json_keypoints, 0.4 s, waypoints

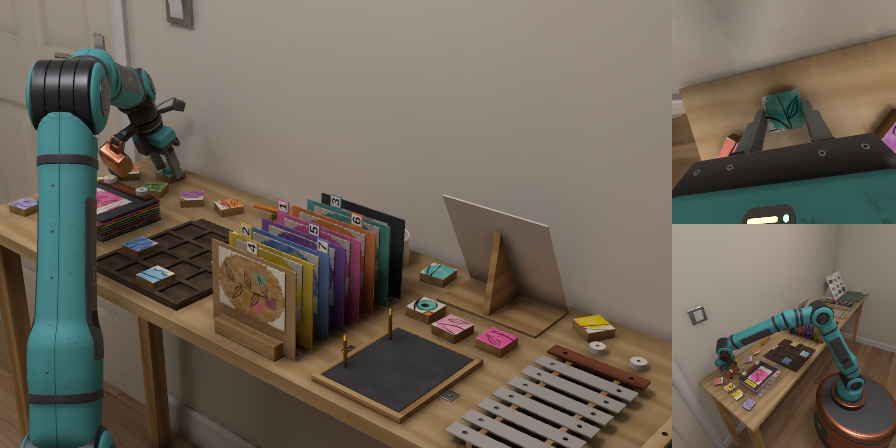R 820 406 26, 37 -6 -93, -18 -98 -1, 49. Camera -798 -1003 817, 79 47 -40, 51 -86 0
{"arm": {"points": [775.9, 413.3, 136.8, 826.7, 439.5, 25.8, 814.1, 371.8, 25.4]}}

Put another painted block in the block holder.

{"arm": {"points": [685.2, 329.9, 185.8, 737.2, 333.9, 73.7, 706.5, 283.1, 73.4]}}
